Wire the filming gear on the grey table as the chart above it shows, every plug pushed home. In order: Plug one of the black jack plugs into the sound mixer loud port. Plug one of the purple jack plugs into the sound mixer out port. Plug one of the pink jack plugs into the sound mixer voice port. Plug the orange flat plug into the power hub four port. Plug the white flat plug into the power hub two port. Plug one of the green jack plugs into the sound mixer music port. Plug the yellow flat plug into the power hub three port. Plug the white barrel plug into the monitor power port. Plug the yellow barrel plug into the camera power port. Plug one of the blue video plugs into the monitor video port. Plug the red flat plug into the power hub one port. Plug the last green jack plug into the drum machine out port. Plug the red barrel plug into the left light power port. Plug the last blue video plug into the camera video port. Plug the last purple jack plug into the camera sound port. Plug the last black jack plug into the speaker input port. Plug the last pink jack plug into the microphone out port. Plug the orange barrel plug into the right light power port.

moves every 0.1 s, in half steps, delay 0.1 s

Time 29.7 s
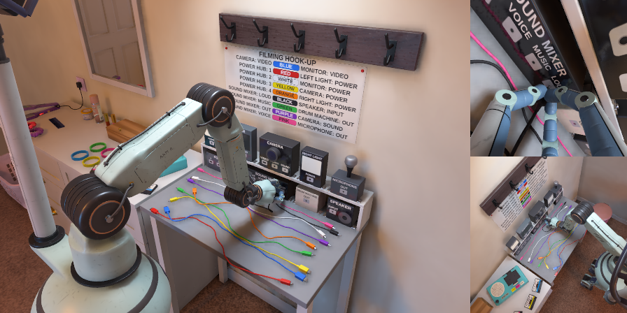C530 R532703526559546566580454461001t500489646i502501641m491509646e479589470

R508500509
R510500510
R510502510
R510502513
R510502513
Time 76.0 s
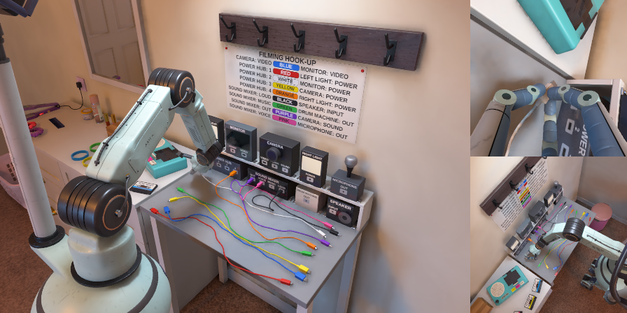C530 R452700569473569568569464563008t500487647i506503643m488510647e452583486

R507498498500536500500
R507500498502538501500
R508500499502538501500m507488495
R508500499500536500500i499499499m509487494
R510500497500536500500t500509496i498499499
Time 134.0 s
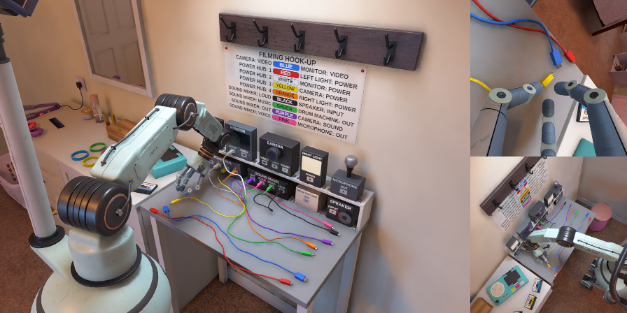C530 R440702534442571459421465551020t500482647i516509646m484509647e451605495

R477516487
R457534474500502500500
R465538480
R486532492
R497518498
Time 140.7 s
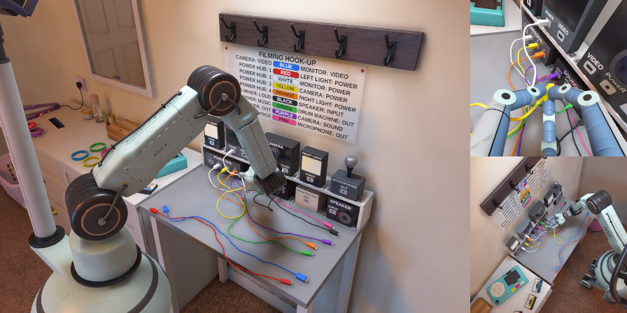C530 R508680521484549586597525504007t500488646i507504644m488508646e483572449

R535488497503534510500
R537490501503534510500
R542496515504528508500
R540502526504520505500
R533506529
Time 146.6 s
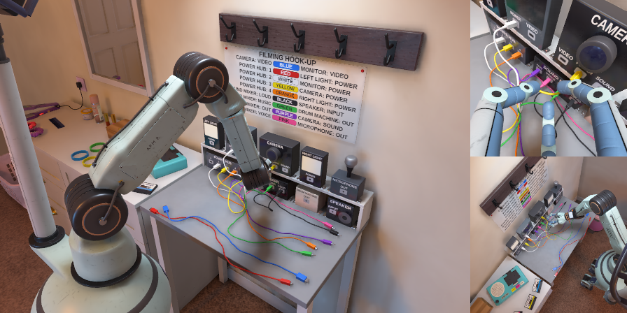C530 R510675518506551586595523479028t500478647i519511646m480511646e477564448

R411528494492472481500
R412528492492470481500
R412528492493470479500
R412528492493472479500
R412528495493472479500
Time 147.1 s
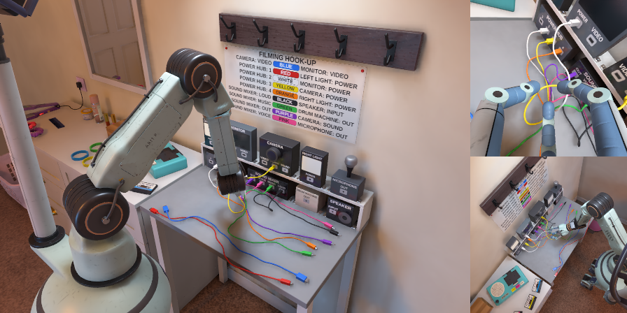C530 R488682516496557582600504502028t500478647i519511646m480511646e473563453

R414526494495470481500
R414528494495470481500
R414528494495470481500
R414528494496470482500
R414526494496470482500
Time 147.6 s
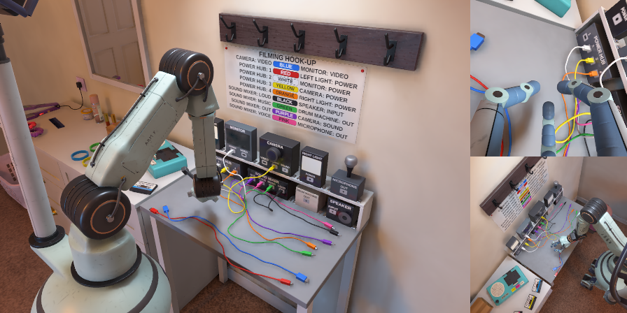C530 R461691514485563576593484532028t500478647i519511646m481511646e467564461

R415526492496470482500
R414528494496470482500
R415528495499470482500
R418524495499472482500
R431520494498476486500
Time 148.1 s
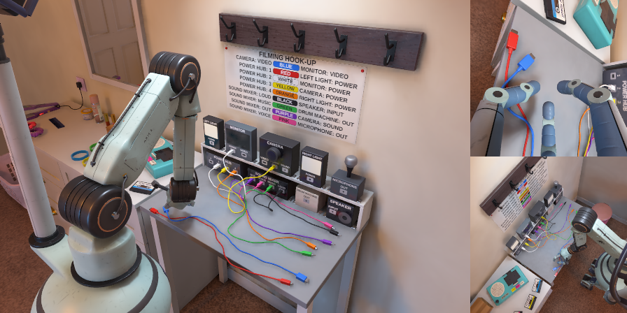C530 R437699512476569569576469557028t500478647i519511646m481511646e458569473

R447516494499480489500
R471510498499488494500
hold
R500500500
hold
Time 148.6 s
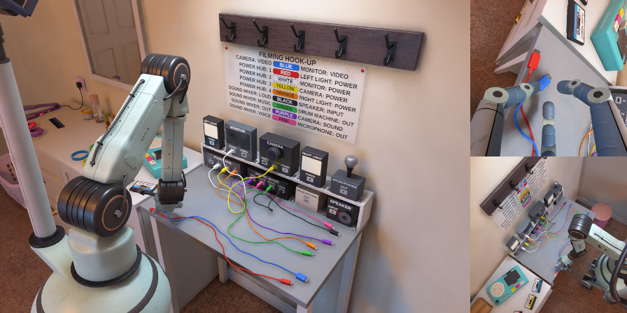C530 R427702511473571565567465566028t500478647i519511646m481511646e451571479

R500502503
R494518521500502500500
R487534536500504500500
R489538527500504500500
R496530512
R500516503
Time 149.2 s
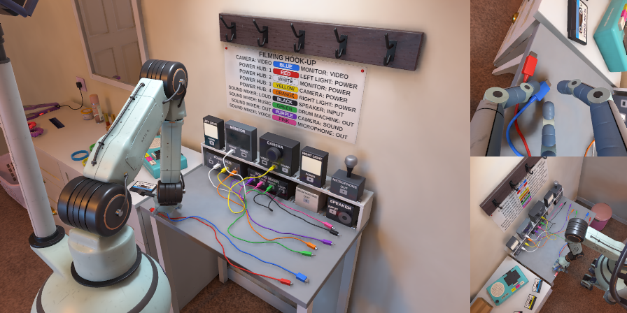C530 R426707516474571566568465564028t500478647i519511646m481511646e448577485

hold
hold
R498506499t500506499i495497500m504498500
R500510497i491495500m509495500
Rt500505500i496498500
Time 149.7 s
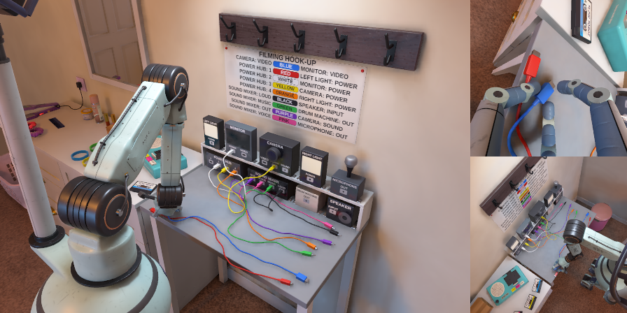C530 R425710516475571566568465564026t500480646i519511647m481511646e448580486

Rt500498501i495497500m498500500
Rt500502499i496498498m504496497
Rt500507497i489494494m511492493
Rt500513494i484491489m518488489
Rt500513493m518487489
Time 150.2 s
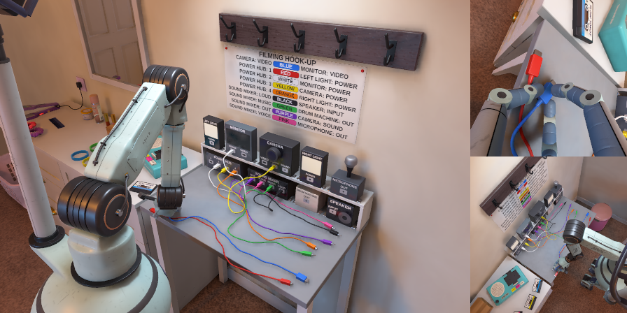C530 R425711516475571566569465564013t500484646i509505645m486511646e449580487

Rt500513494i492495495m516485490
Ri495497497m516485489
R500496500t500513494i496497498
R500490500m516484488
R500482500t500511494i499499500m513485490
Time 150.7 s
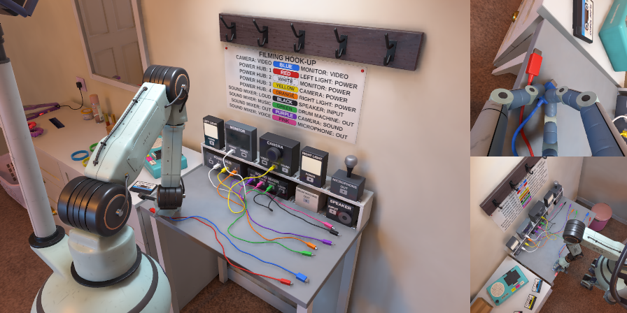C530 R426710516475571566568465564006t500486645i502502640m487511646e449580486

R500472500t500509496i502501502m510487493
R500470500m510486492
R500472500
R500484500t500510495
R500494500
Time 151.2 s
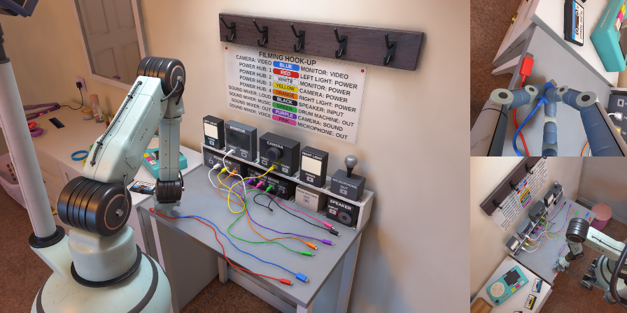C530 R426704516475571566568465564008t500485646i503502642m487511646e447573482

hold
Rm509485493
R503498502502502501500t500512494i497498498m511484491
R518490509503510500500t500514492i495497496m514482489
R538482517503518500500
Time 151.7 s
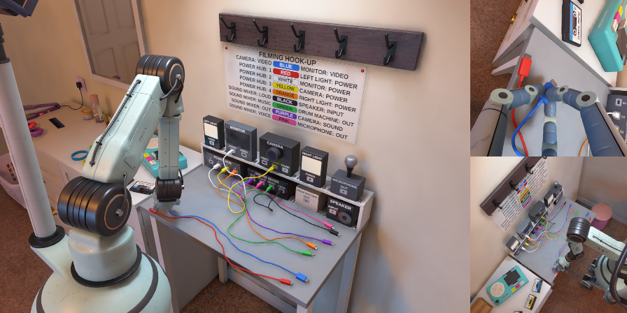C530 R426703516475570566569465563008t500485646i503502642m487510646e447572482

R556472523502528501500t500515492i496498498m515482488
R566466529503536502500i497498499
R571464532504538501500m516481487
R571464532503538500500t500516491i497498498m517480486
R571462532503538500500
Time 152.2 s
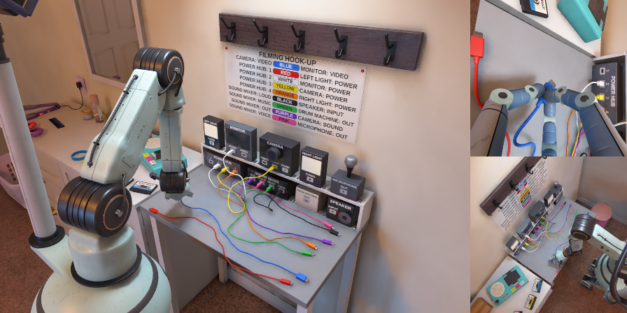C530 R442695523493568573584464542006t500485646i501501640m486510646e447565476

R571462532504538501500t499519490i495497497m519479484
R571464532506538499500t499521488i493496495m522478481
R573462534504540498500t499522487i492495494m523477480
R571462532504540498500t499522487
R571462535504538498500i493496496
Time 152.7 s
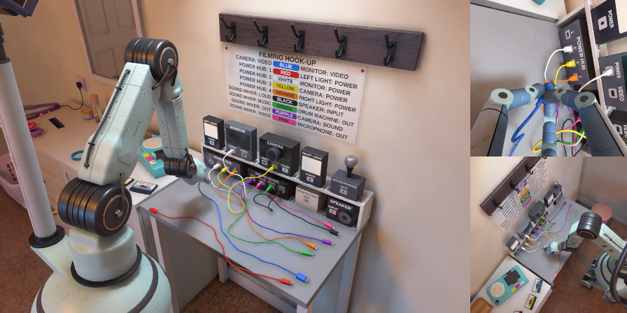C530 R460686531517566573593464512006t500485646i501501640m486510646e445558471

R571464535502538497500
R571464535502538497500t499522486i495497497
R571466535504538498500t499521487
R567474537504534498500
R556494539501522498500t499521487i496497498m523476480
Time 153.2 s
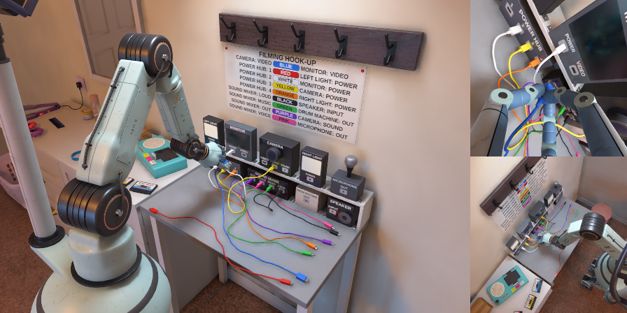C530 R483674542545563563589463473005t500485645i500500640m486509646e443556469

R542514538498510499500
R529522531t499519489i500499500m520477482
R518520522501502498500t499517491i503501502m518479485
R509510512t499516491i505502503m516479486
Rt499517490m517479486
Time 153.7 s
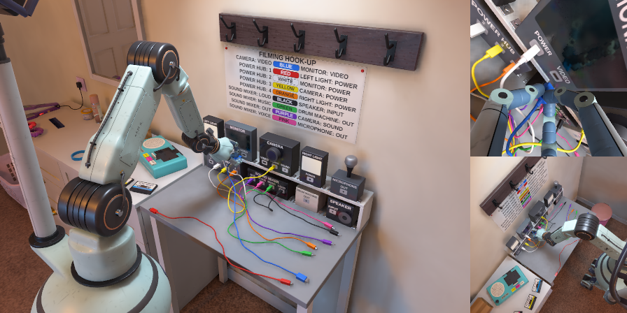C530 R494676550552563558585463464005t500485645i500500640m486509646e446562474

R500500500t499518490i502501501
Rt499511494i497499497m512487492
hold
R502500504497498500500i497499498
R505500506496496502500t499512494i501501501m512484491
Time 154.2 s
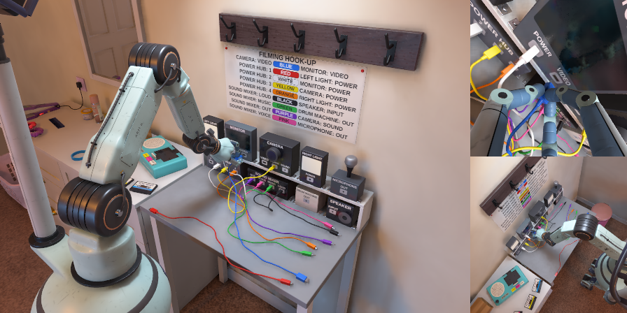C530 R494677551552562558585463463007t500485645i503501641m486510646e446563475

R508498509496496502500t499514493i499499500m514483489
R507500508494496501500t499516491i496497497m516481487
R506502505t499516491i495497497
R508504503t499516491
R506504502t499516492i497498498
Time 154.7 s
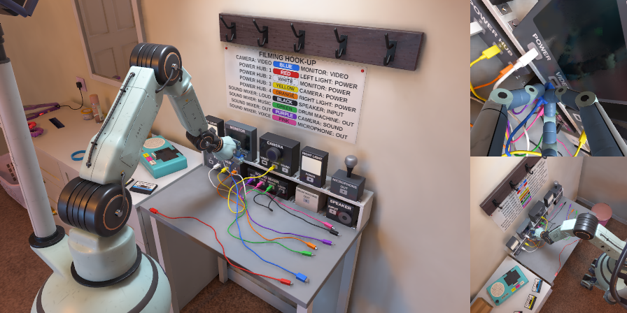C530 R496678553550565557587462467006t500485645i501501640m486510646e447563475

R503504502
R505502504t499518490i495497497m519480485
R505500506t499521488i492496495m522479482
R504500508t499523486i490495493m524478480
R505502509t499523486i491495493
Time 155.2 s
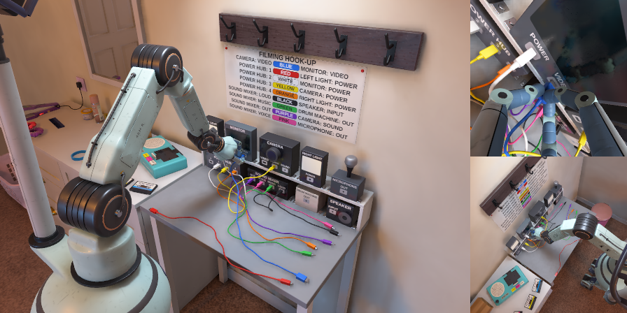C530 R497678553550565557587462467006t500485646i501500640m486509646e447564475

R508502509t499522487
R510502510t499521487i492495494
hold
R502502501500500500500
hold
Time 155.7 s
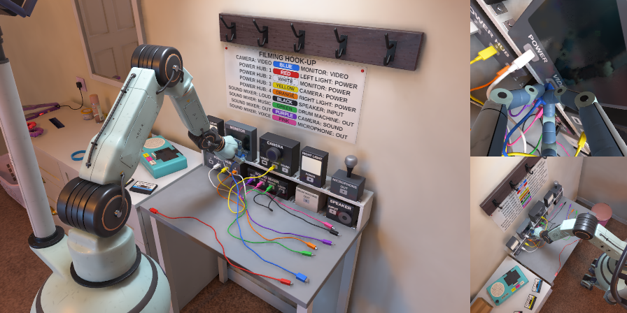C530 R497678554550565557587462468005t500485645i500500639m486509646e447564475

hold
Rt499522487i493496496
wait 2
Rt499522487i495496497
Rt499522487
R504502505t499521487m525478478
R505502506t499521487
R507502508t499521487i496497498m525478479
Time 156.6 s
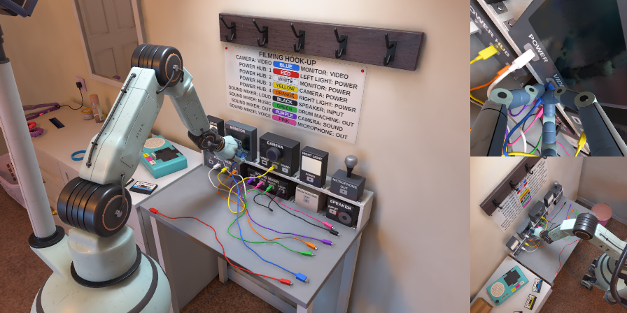C530 R497678554550565557587462468005t500485645i500499638m486509646e447564475

R509502512t499522487
R510502513t499522487m524478480
R512502514t499522487i497497499
R510504513t499522487
R509502512t499522487i497498500
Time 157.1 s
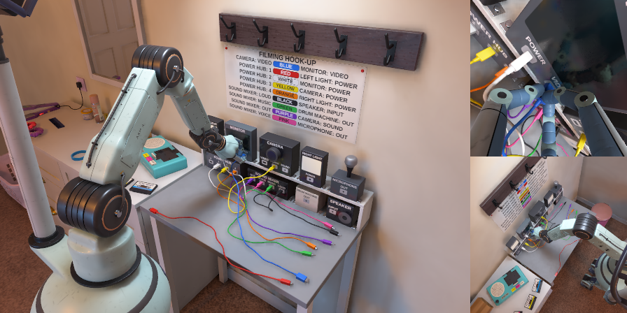C530 R498678555550565557587462468006t500485645i500499638m486508646e448564475

Rt498522487i498498500
Rt498522487
Rt498522487
Rt498521488m525481481
R507504508t499511495i499499500m512489493
R502504501t500499500i501500500m500500501
R500504500t500498500i502501500m498501500
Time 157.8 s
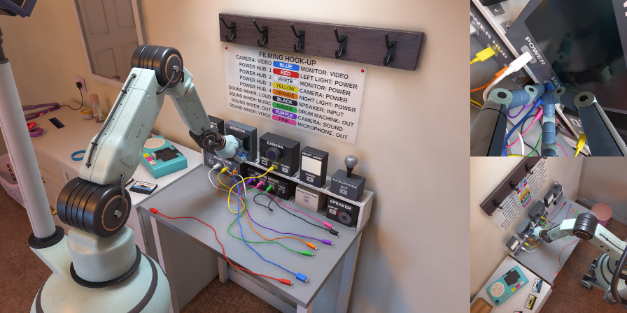C530 R498677555550565557587462468006t500485645i500499638m486509646e448564475

Rt500498499i502502500m497501499
Rm498500499
R498500499t500499500
R492496491i501500500
R482490478
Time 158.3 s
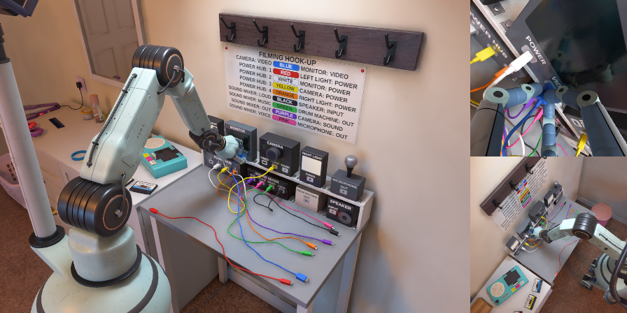C530 R498678555550565557587462468011t500482645i502501638m483510646e448564475

R470484464t500501500
R461480452i507504503
R454488449500490500500t500499501i511507506
R447502451500476500500i512508506
R446514458499468502500t500498501i509506505m500500501
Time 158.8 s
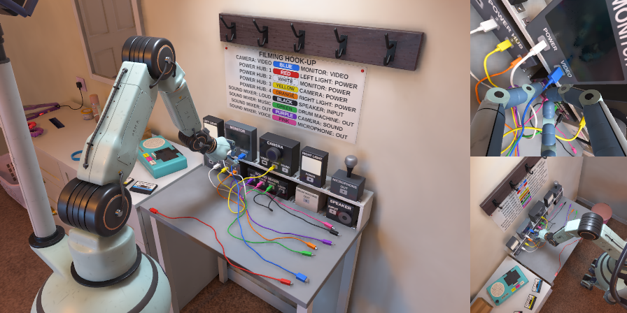C530 R489674544548565559588462470015t500482645i508503641m483510646e444557470

R451518469499464502500
R454522472497464500500i503502502
R454524472496462502500i502501501
R454524472498462503500
R454524472499462502500
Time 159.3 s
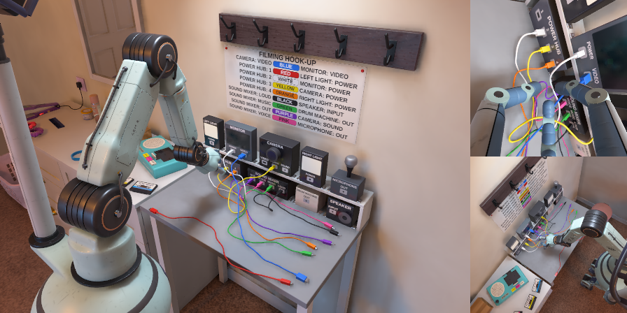C530 R474679535526566570593462501024t500480646i517509646m483510647e446555466

R452524473499462502500
R454522474499462502500
R454522474497462500500
R454524474497462500500
R454524474499462502500
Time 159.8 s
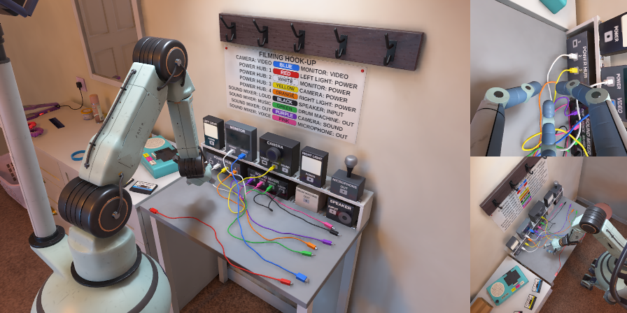C530 R460685528500568574586463534024t500480646i517510646m483510647e452558466

R455522473499462502500
R455522473498462499500
R454522474498462499500
R454524474497462500500
R454524474497462500500
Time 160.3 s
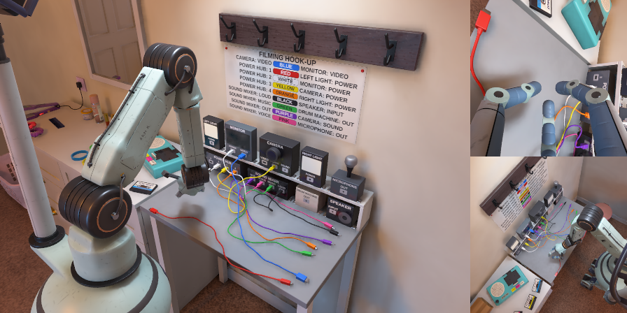C530 R447692520474569568569463563024t500480646i517510646m483510647e457563468

R454522474497462500500
R453522476498462499500
R453522476498462499500
R454524474498464499500
R457520477498466499500
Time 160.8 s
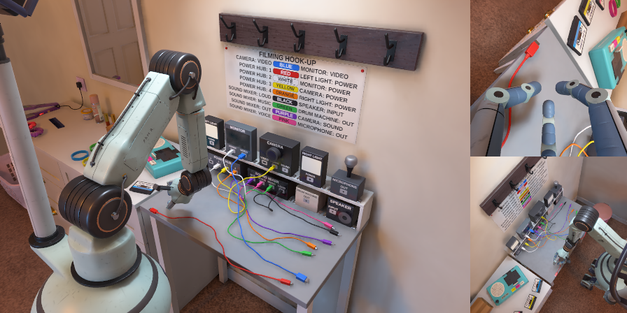C530 R433698513453570554542464584024t500480646i517510646m483510647e459568472

R465516483498472499500
R480510490499484502500
R491504495499494502500
R498500499500498500500
hold
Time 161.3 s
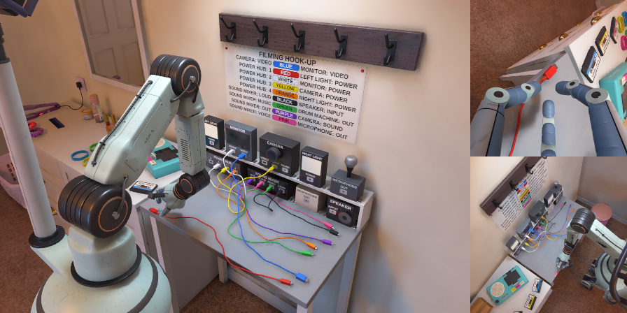C530 R425702508443571542524465591024t500480646i517510646m483510647e458571475

hold
R489504507
R475510516500498500500
R462516523500496500500
R451522530500496500500
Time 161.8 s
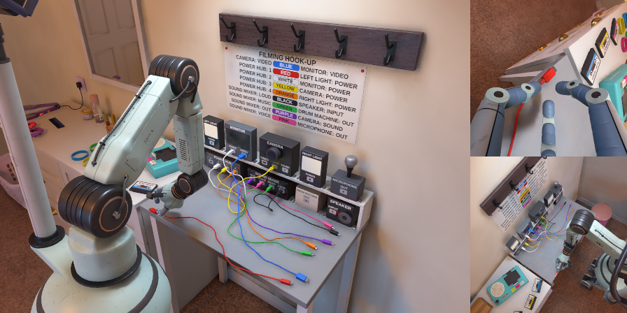C530 R423703510443571542522465591024t500480646i517510646m483510647e456572477

R459526526500496500500
R479528517
R499522512
R509510512
R510502513
